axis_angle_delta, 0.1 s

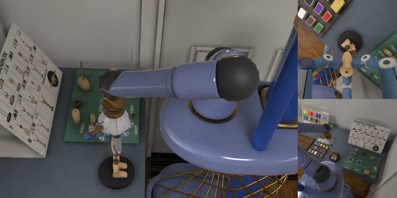R 368 139 203, 0 1 -100, 24 -97 -1, 21, tips 0 -19 132, 15 9 132, -16 9 132. Base. Camera 315 808 1160, -4 -66 -75, -100 1 5

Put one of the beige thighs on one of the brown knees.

position: 0.0 -0.1 -3.2; rotation: 0.34 -0.92 -0.17 0.2; gripper: 0.6; thumb: 0.0 0.4 -0.2; index: -0.9 -0.3 -0.5; middle: 0.9 -0.4 -0.5
